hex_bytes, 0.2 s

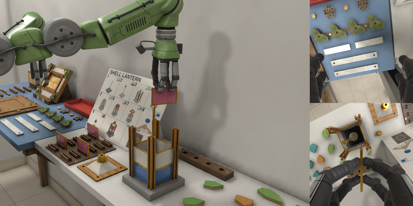R 32 251 949, -1 100 1, -35 -1 94, 0, tips 18 -7 146, 18 8 146, -18 8 146, -18 -8 146. L -520 338 1402, 0 100 0, 47 0 -88, 126, tips 18 74 147, 18 -74 147, -18 -74 147, -18 74 147. Base. Camera 561, 0 30 95, 100 -1 0

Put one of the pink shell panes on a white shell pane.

7A164681C8047F86F8FFF8008008008008008008008008008008008008028057FF800800800000800800800800800800800800800800800800800800800
